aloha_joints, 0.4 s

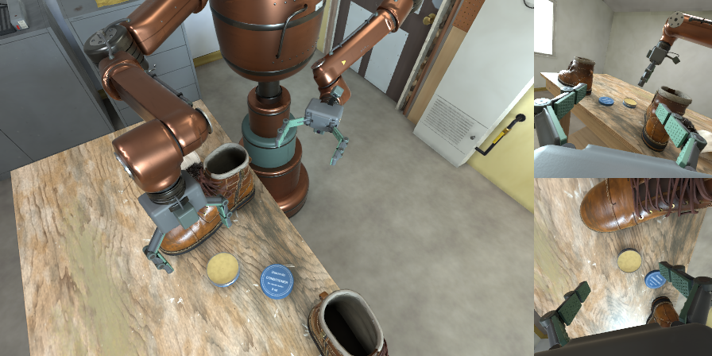R joints 32 78 -20 76 79 -87 -1, 549 -699 141, 17 0 -98, 0 100 -1, 137. L joints 83 10 -97 90 137 38 129, 535 -363 166, 39 -92 0, -92 -39 0, 138. Torso joints 584. Camera 835 -751 728, -44 38 -81, 67 74 -1
[1.449, 0.175, -1.689, 1.563, 2.396, 0.665, 2.258, 1.00, 0.553, 1.359, -0.353, 1.327, 1.385, -1.527, -0.011, 1.00, 0.584]

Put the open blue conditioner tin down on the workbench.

done
